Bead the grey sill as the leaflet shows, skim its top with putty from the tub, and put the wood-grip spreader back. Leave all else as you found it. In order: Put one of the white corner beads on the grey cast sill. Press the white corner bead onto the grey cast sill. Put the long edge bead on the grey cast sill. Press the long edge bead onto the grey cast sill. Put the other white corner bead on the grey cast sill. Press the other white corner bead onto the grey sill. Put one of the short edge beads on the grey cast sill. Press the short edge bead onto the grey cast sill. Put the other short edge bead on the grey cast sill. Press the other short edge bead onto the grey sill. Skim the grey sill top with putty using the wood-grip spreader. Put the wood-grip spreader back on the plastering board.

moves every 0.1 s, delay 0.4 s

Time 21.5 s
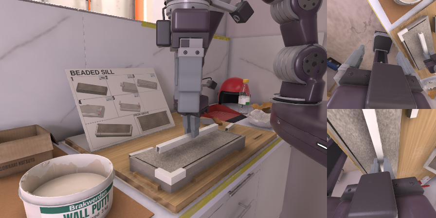C512 R527553410510597524428491569015e553436400 L507513337499600500501500600094e565423319

hold
hold
hold
R513502489
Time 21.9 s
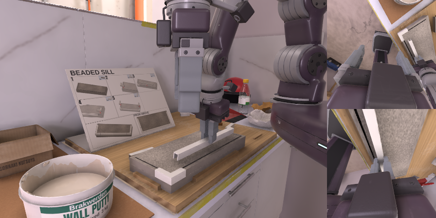C512 R535554404509596525428489569015e557435396 L507513337499600500501500600094e565423319

R523505481500500501500
R518506485
R507505494
R502505499
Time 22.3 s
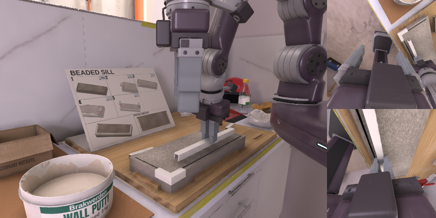C512 R535554403510597524428490569015e557435396 L507513337499600500501500600094e565423319

R500503500
R499501501
R498499502
R498500503
